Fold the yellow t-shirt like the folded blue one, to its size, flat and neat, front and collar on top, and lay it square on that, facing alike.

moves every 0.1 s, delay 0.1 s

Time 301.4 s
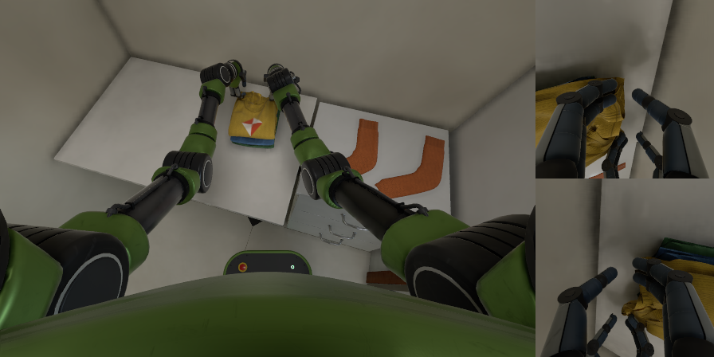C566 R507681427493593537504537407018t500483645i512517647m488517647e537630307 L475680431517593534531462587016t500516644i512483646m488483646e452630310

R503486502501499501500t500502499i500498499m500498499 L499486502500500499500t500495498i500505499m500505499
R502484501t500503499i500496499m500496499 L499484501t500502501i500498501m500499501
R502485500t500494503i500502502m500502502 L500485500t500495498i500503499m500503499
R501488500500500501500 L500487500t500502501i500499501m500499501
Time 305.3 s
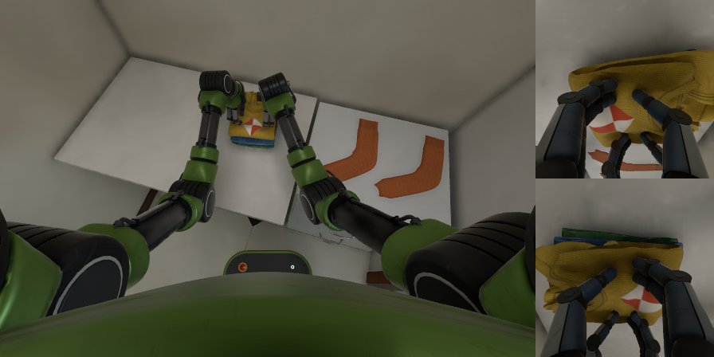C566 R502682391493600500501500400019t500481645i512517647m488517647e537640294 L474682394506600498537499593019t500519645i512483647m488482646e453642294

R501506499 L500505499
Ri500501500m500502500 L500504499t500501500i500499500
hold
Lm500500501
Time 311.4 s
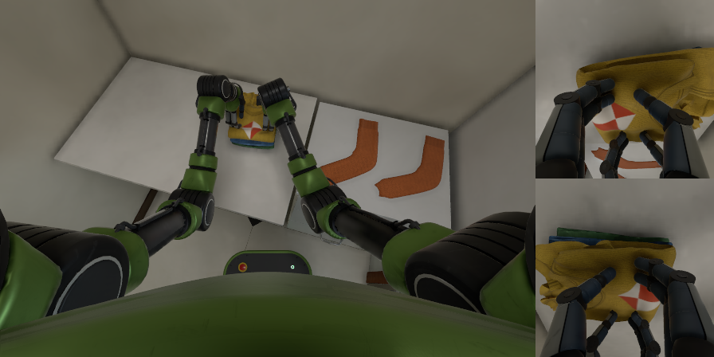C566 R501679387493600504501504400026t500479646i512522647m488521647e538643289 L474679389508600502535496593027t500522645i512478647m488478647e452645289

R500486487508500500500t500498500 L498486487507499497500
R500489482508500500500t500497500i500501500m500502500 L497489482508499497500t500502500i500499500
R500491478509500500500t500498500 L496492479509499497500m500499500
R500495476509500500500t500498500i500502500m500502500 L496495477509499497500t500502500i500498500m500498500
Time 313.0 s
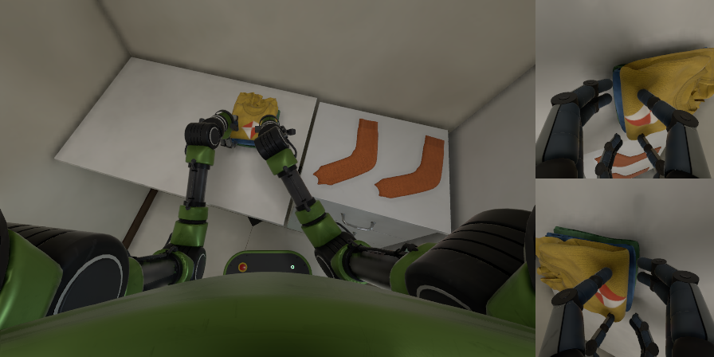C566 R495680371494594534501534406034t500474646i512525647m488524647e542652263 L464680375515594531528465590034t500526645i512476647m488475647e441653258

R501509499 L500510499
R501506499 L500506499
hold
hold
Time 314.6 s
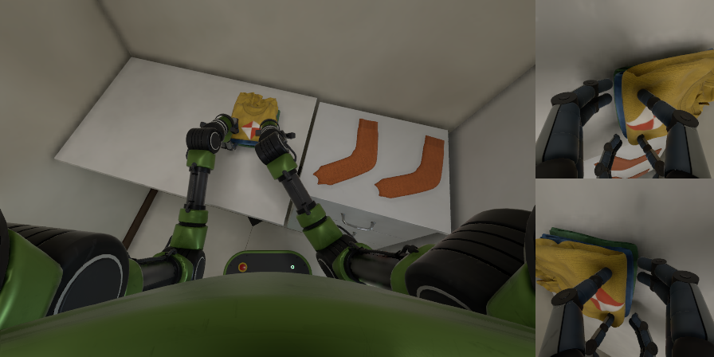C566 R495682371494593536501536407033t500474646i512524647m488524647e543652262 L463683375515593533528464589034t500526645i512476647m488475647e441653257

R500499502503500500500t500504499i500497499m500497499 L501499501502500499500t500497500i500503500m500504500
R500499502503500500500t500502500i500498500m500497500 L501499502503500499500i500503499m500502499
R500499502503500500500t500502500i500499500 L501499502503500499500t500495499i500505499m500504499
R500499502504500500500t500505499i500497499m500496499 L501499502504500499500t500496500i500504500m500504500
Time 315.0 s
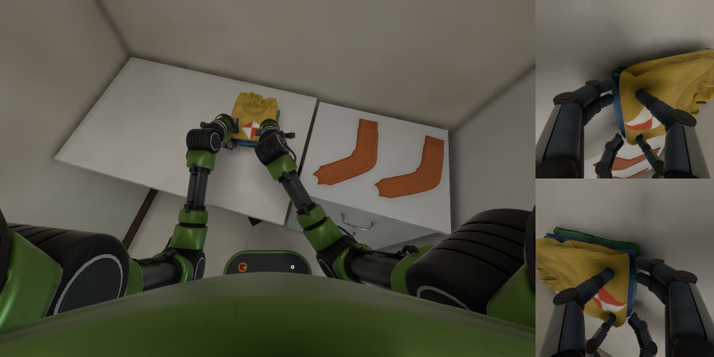C566 R495682372495592539501539408027t500477645i512522646m488521647e543652261 L464682376516592535527461588026t500522645i512480646m488479646e441653256

R500499502505500500500t500504500i500496500m500497500 L501499502505500499500t500496501
R500499502506500500500t500501500i500499500 L501499502505500498500t500497501i500499501m500503501
R500500501507500500500t500504499i500497500m500496499 L501500502506500498500t500499500i500501500m500500501
R500500502508500501500t500504500i500496500m500496500 L501500502507500497500t500496498i500505499m500503499
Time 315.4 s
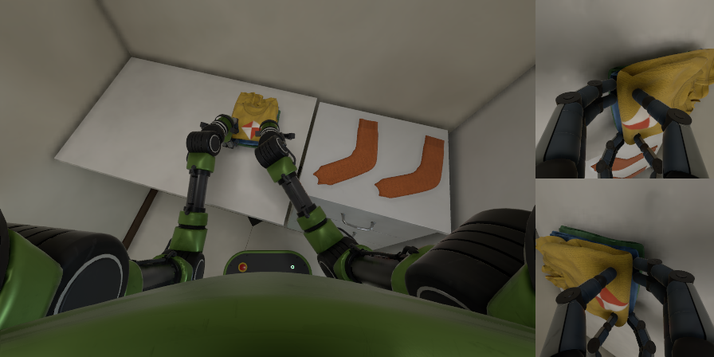C566 R495682373495589544501544410020t500481645i512519646m488517646e543653260 L464682377518590540527456586020t500518646i512480647m488482647e441653255

R500500502510500500500t500503501i500501501m500496501 L501501501509500497500t500492497i500509498m500506498
R500500501510499500500t500503501m500497501 L501500501510500497500t500490496i500510497m500508497
R500500500508499500500t500504500m500495500 L501500501508500498500
Rt500505500i500501500m500494500 Lt500494498i500506498m500505499
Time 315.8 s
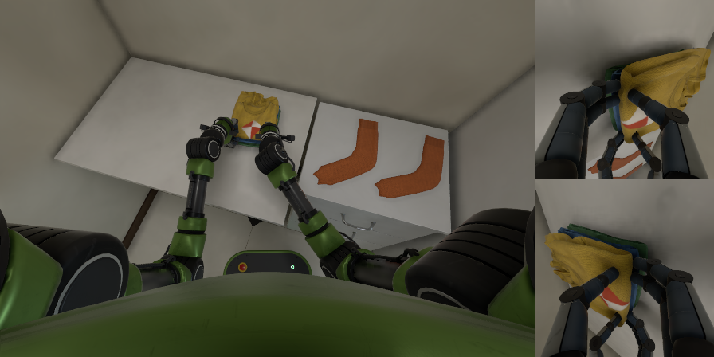C566 R495682374494585553502553415015t500485646i512519647m488514647e545653257 L464682378520585548526448581005t500511642i512489645m488489644e441653251

Rt500505500 Li500504499
Rt500505500m500494500
Rt500506500m500493499 L500499499t500496499i500504499m500503499
Rt500506500m500492499
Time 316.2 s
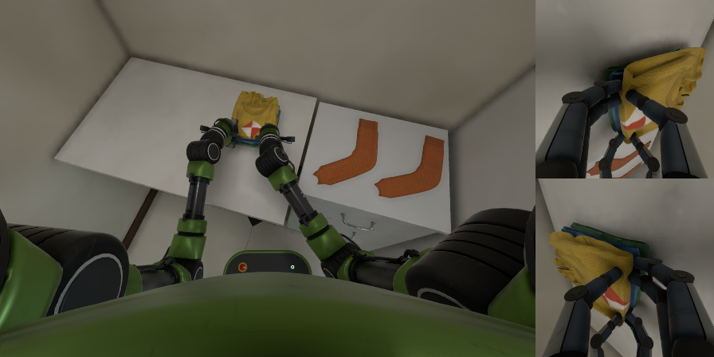C566 R495682374494584554502555416009t500489646i512520647m488509648e545653257 L464682378521584550525446581003t500510642i512490645m488490645e440654251

Rt500507500m500492499
Rt500502499m500494499 Lt500495499i500504499m500504499
Rt500508497i500495499m500492497
Rt500512494i500491498m500488495 Li500505499
Ri500492498m500489495 Lt500495498m500504499
Rt500509497i500495499m500491496 Lt500494498m500505499
Rt500508497 Li500506498
hold
Lm500505498
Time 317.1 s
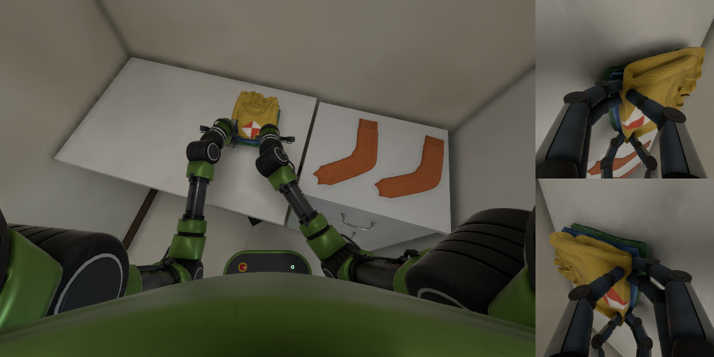C566 R495682374494584554502555416004t500492646i512517647m488509649e545653257 L464682378521584550525446580002t500509644i512490645m488490645e440654251

Lt500493497i500506498
L500499499
R501498499 L500497499
R501496498 L500496498
R500495497 L500495496
R500495495t500509496i500496499m500490496 L500495494
R500496494t500510495m500489495 L500496493
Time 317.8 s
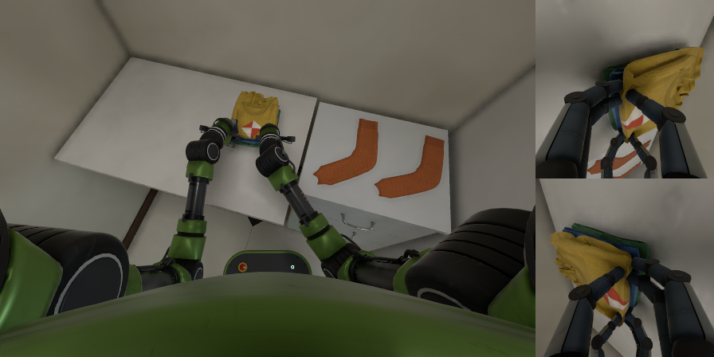C566 R495681374494584554502555416004t500492646i512516646m488509649e546653256 L464681377521584550525446581002t500509644i512490645m488490645e440654250

R500497493t500511495i500495498m500488495 L500497492
R500498492t500511495 L500498491
R499498491t500512495i500494498m500487494 L499499490
R499499490t500513494i500494498m500486494 L499499489
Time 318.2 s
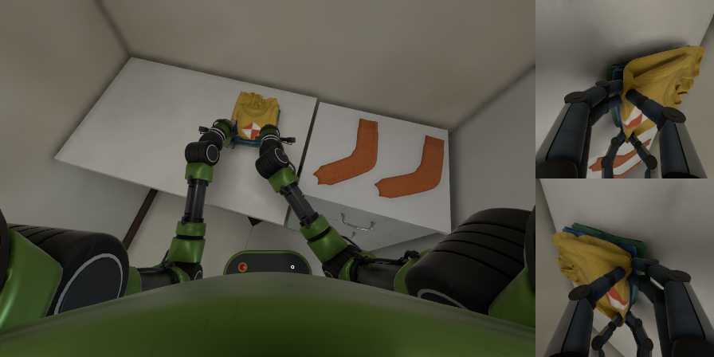C566 R495680372494584554502555416003t500492646i512516646m488509649e546653255 L464680375521584550525446581002t500509644i512490645m488490645e440654247

R499499490 L499499489
R500499491 L500499490
R500499493 L500500492
hold
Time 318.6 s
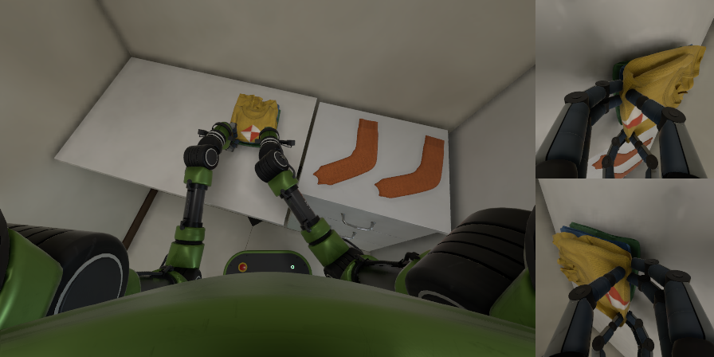C566 R494680369494584554502555416003t500492646i512515646m488509649e547653253 L464680372521584550525446581002t500509644i512490645m488490645e440653244

hold
hold
R500500497 L500500497
R500501496 L500501496
R500502495 L500501495
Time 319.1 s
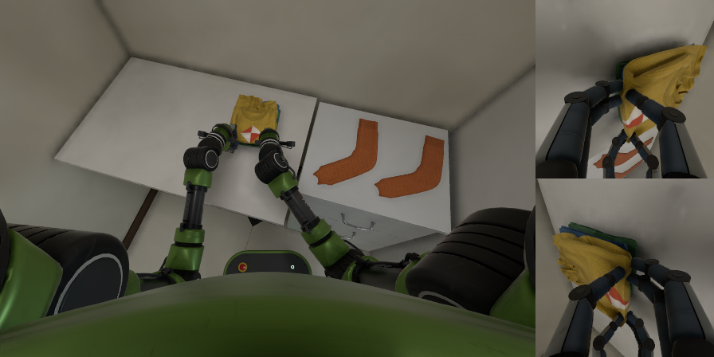C566 R494680368494584554502555416003t500492646i512515646m488509649e548653253 L464681371521584550525446581002t500509644i512490645m488490645e440653244

R500503494 L500502494
R500503493t500507496i500495498m500491495 L499503493t500497499i500503499m500503499
R500504491t500501498i500496500m500498497 L498504491t500503500i500497500m500497500
R500503491t500488500i500503501m500509498 L498503492t500510502i500491501m500491501
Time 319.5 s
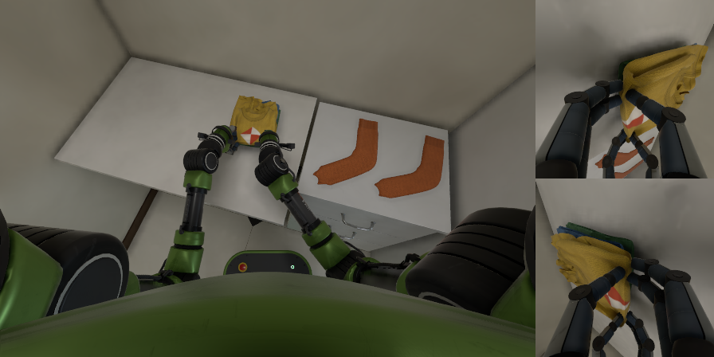C566 R494681366494584554502555416003t500492646i512515646m488509648e549653251 L464681369521584550525446580002t500510644i512490646m488490646e440653242

R501502492t500494500i500498501m500504499 L498502493t500508502i500494501m500493501
R501501494t500486500i500507500m500512499 L499501494t500512502i500490501m500490501
R501500496t500496500i500502500m500504500 L499500495t500505500i500495500m500495500
R500497498499501500500t500493500i500507500m500507500 L500497497499500500500t500504500i500495500m500495500
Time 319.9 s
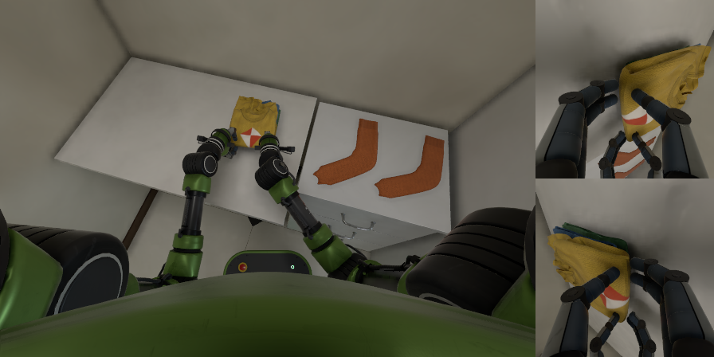C566 R494682364494584554502555416020t500481646i512517647m488517647e550654250 L463682367521584550525446580023t500521646i512481647m488481647e440653240

R500492499497500500500t500497500i500504500 L500492499497500501500t500502500i500497500m500497500
R500486501494500501500t500497500i500504500m500504500 L500486501495501501500t500502500
R501482503491500501500t500498500i500503500m500503500 L501481502492502502500t500502500i500498500m500498500
R501479505487500501500t500498500 L500478504489502502500
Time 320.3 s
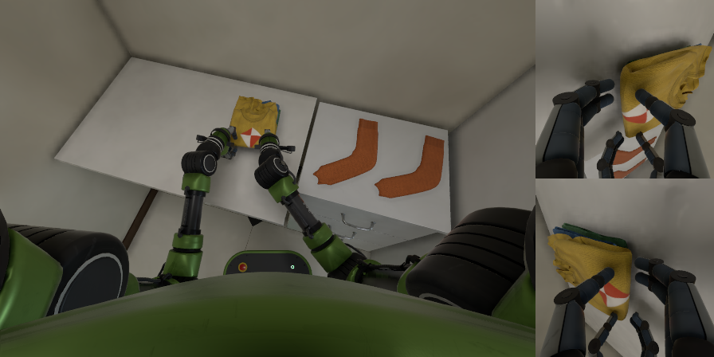C566 R494680364494586551501551414029t500477646i512522647m488522647e548653252 L463680367520586547526449582029t500524646i512477647m488477647e440653243

R501477507485499501500t500498500i500502500m500502500 L501476507486503503500t500502500i500498500m500498500
R502477512482499501500 L501476512483503504500
R502478518481499502500t500498500i500502500m500502500 L501478518481503505500
R503482524481499502500t500499500i500501500m500501500 L501483524481503505500t500501500i500499500m500499500
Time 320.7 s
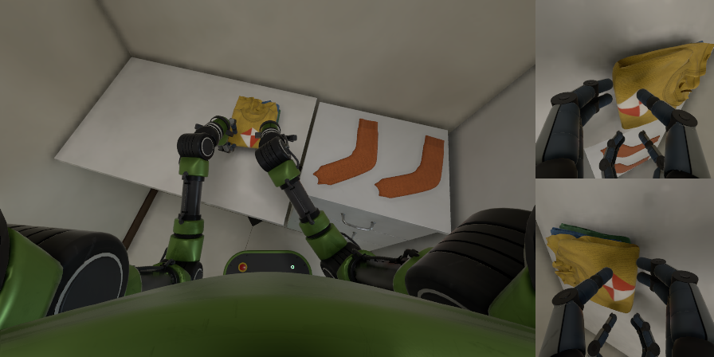C566 R495673367492593536501536407033t500475646i512524647m488524647e542652262 L463673370519593532530463588033t500526646i512476647m488475647e441653257

R504487527482499501500t500499500i500501500m500501500 L502487527483502505500t500501500i500499500m500499500
R504492528484499501500t500499500i500501500m500501500 L502492529485502504500t500501500i500499500m500499500
R504495528486499501500i500502500m500502500 L502494529486501504500t500502500i500498500m500498500
R505497529487500501500t500499500 L502496530487501503500t500501500m500499500
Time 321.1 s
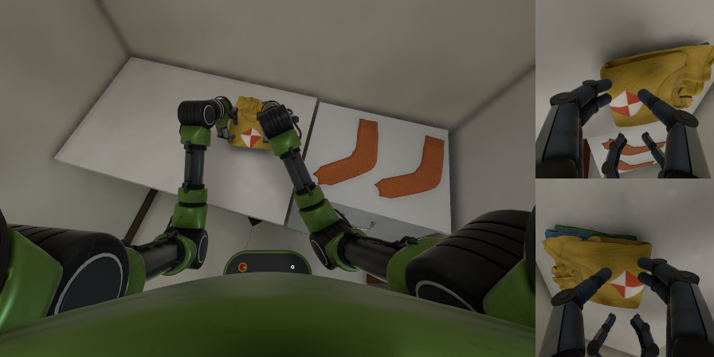C566 R502672373491598517501517401035t500473646i512526647m488526647e543650275 L470672376514598514534482592035t500527646i512475647m488474647e449651274

R505498530489500501500t500499500 L502497531489500503500t500501500m500499500
R505499530490500501500 L502498531490500503500
R505499530491500501500 L502499531492500503500
R505500529493500500500 L501500530493500503500
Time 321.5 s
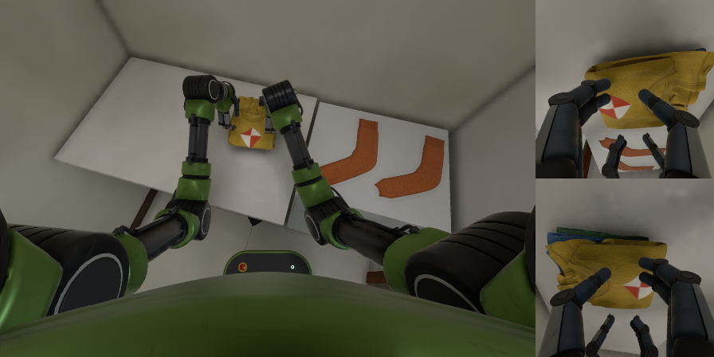C566 R503672382490599504501504400038t500472646i512527647m488527647e540644288 L470671386511599501535496594038t500528646i512473647m488473647e450645289

R505501528494500500500 L501501529494500502500
R505503528495500500500 L501503528495499502500
R505504528495500500500 L501504528496499502500
R505505526 L501505526497499502500
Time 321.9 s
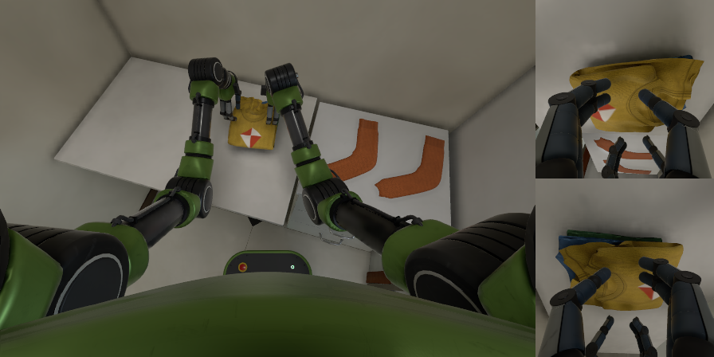C566 R505673391490599497501497400038t500472646i512527647m488527647e538638297 L471672395509599493535503594038t500528646i512473647m488473647e452638300

R504506523497500500500 L501505523498499501500
R504505518 L501505518
R503504513 L500504513500499500500
R502502507 L500502508
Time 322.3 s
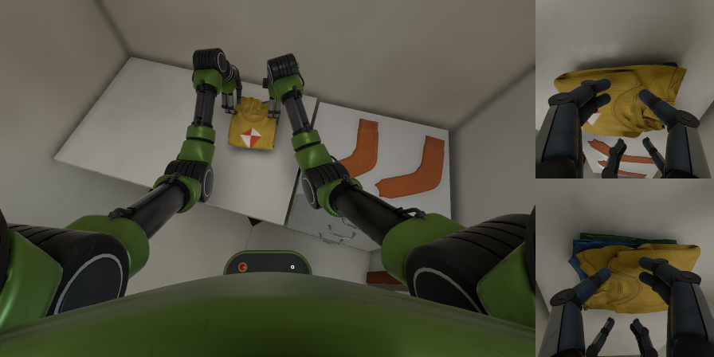C566 R506674398490599493501493400038t500472646i512527647m488527647e538634303 L471674402507599491534506594038t500528646i512473647m488473647e452634305

hold
hold
hold
hold
R499501498499500500500 L500501498499500501500
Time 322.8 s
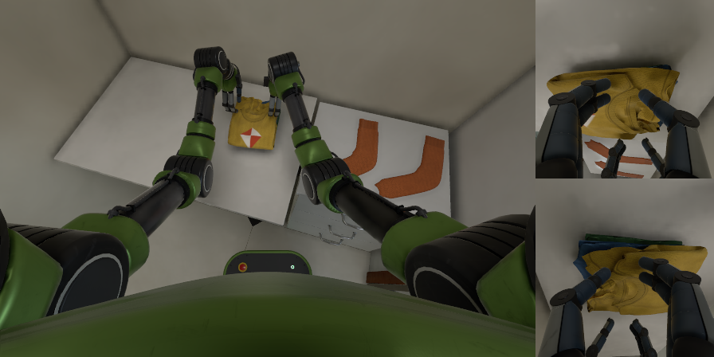C566 R507675400490599493501493400038t500472646i512527647m488527647e538633304 L471675404508599491533506594038t500528646i512473647m488473647e452632307

R499503497i500499500m500499500 L499504498i500501500
R498505495498500499500 L499507497499500502500
R498508494497500499500t500501500 L498510497499499502500t500499500m500501500
R498509495497500498500 L498511497498499502500
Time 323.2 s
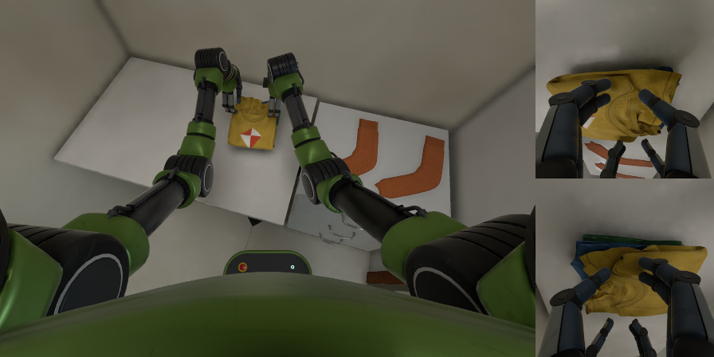C566 R506677399490599491501491400037t500472646i512526647m488526647e537632304 L470677404506599490533508594037t500528646i512474647m488473647e452632307

R499510496497500498500 L499512497498499502500t500498500i500501500
R500511498497500498500 L500512499498499502500t500499500
R500511499497500499500 L500512499498500502500
R500510499497500499500 L500510499499500502500
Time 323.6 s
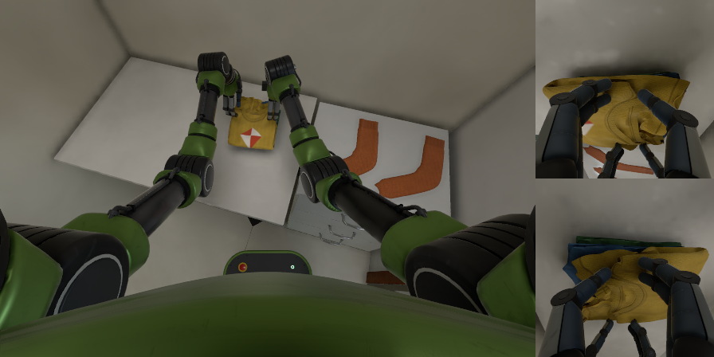C566 R506681398492599488501488401036t500473646i512526647m488526647e537631305 L470681403504599487532511594035t500526646i512474647m488474647e453632308

R500508499t500501500i500499500m500499500 L500509498499500502500t500499500
R500505498498500499500t500507498i500494499m500495499 Lt500495499i500504499m500504499
Rt500513496i500490497m500490497 L500503498499500501500t500489497i500508498m500508498
R500501498498500500500t500517494i500486496m500487496 L500501498498500501500t500483494i500513496m500513496
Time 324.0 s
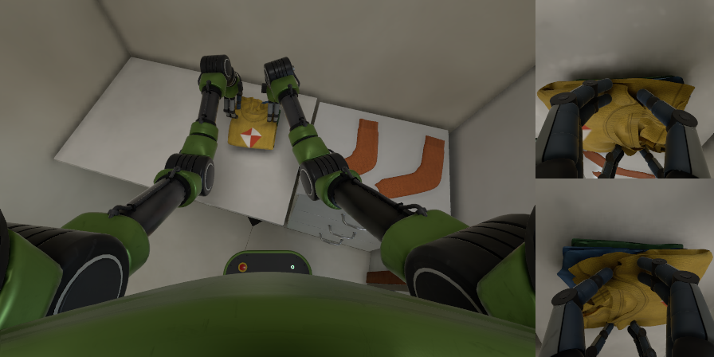C566 R506683398493599485501485401026t500479644i512522646m488522646e536630306 L470683403502599486532512594027t500522645i512478646m488477646e453631308

R501500498498500500500i500489497m500488497 L500500498t500485495i500512497m500512497
R501500498497500500500t500509497i500492498m500491498 L500499498498500501500t500490497i500509498m500509498
R501499498497500500500i500494499m500493499 L500499498498500501500t500494499i500507499m500507499
R500499498497500500500t500505500i500495499m500494499 L500498498497500501500t500496499i500505499m500506499
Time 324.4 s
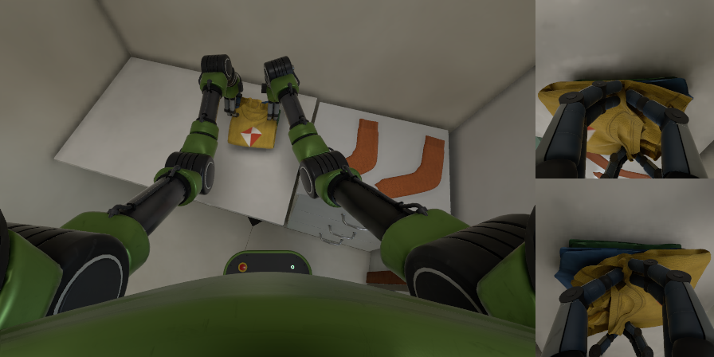C566 R506683398493598482501482402004t500491640i512512643m488513644e536629308 L470684403501599484532515594002t500507640i512490643m488488643e453630309

R500499498497500500500i500495499 L500499498t500495499i500505499m500506499
R500499498496500500500t500506499i500495499m500494498 L500499498497500501500i500505499m500506499
R501499498495500500500t500506498i500494499m500492498 L500499498497500501500t500495499
R501499498495500500500t500506498 L500499498496500501500t500494498i500506499m500506498
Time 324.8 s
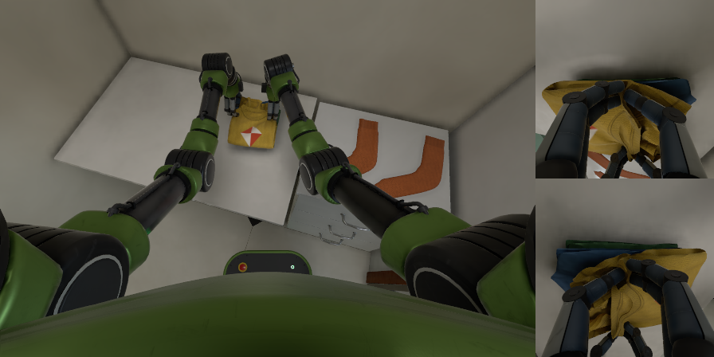C566 R506683397493597478501478402002t500492641i512510644m488512644e536627310 L470683402500598481532518593000t500507641i512491644m488490644e454629311

R500500498494500500500t500507498i500494498 L500499497495500501500m500507498
R500499498i500493498m500492497 Lt500493497i500506498
Rt500508497m500491497 L501499498498500501500i500506498m500507498
hold
